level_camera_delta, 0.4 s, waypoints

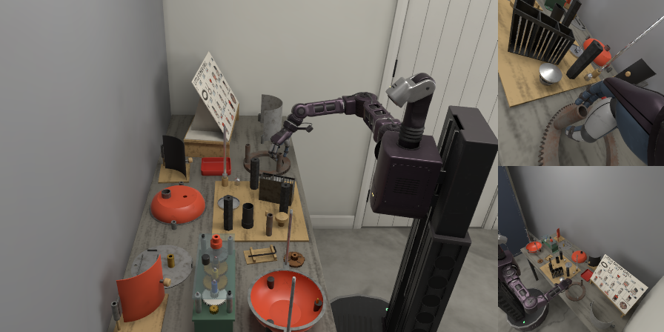R 151 897 1538, 0 100 -3, -84 -1 -54, 37, tips 13 15 105, 20 64 106, 5 64 105, -8 33 52, -18 33 48. Base. Camera 983, 1 52 85, 100 -3 0

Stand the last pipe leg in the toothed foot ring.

R500494500500500500501t500500500i500501500m500500500r500500503l500500501 B500500500
